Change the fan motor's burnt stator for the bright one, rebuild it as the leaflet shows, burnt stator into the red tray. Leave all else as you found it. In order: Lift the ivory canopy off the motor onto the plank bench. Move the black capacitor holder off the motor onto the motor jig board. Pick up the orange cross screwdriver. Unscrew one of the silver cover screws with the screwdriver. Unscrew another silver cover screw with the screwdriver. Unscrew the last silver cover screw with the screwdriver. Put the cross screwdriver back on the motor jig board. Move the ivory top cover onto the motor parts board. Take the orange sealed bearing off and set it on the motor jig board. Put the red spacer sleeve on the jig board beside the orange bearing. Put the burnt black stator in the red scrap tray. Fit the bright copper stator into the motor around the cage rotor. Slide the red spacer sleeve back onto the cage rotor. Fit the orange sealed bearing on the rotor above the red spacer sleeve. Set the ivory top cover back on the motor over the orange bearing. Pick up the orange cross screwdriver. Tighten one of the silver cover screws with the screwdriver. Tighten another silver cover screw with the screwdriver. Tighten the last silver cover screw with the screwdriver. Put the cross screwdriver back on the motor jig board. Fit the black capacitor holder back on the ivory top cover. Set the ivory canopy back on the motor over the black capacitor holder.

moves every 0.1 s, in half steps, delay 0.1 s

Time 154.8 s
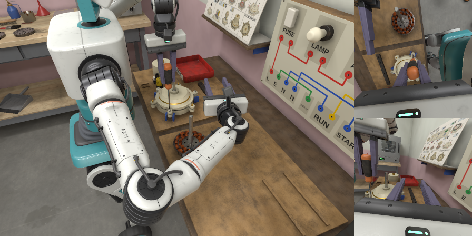C542 R534612419494506600600499506054e485597300 L491614423500600500402500481029e478549497

L500500500499606498500e510522499
L500500500500606500500
L500500500500606500500
L502500499500606500500e512526497
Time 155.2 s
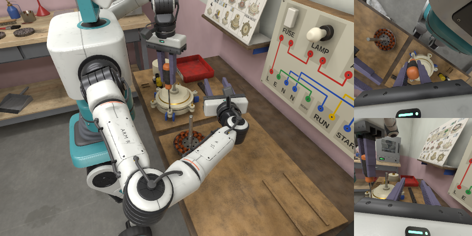C542 R534612419494506600600499506054e485598299 L492614422500600500418500557029e480553497

L502500499500606500500
L501500498500606500500
L499500498500606500500e507520496
L496498501499606498500e500502500
